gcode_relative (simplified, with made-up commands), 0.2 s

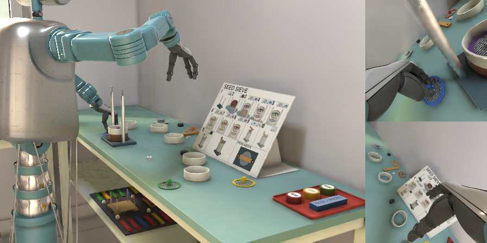R 410 -400 1099, 0 0 -100, 100 0 0, 96, tips 15 -12 123, 21 106 124, 4 106 125. L 492 186 784, 0 0 -100, -100 10 0, 7, tips 16 -35 124, 23 -58 125, 6 -57 125. Base. Camera -676 -1533 1273, 68 70 -21, 72 -69 0

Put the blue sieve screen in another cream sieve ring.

T2 G91 G1 X0.7 Y1.7 Z13.5 A0.0 B0.0 C0.0 S0.0
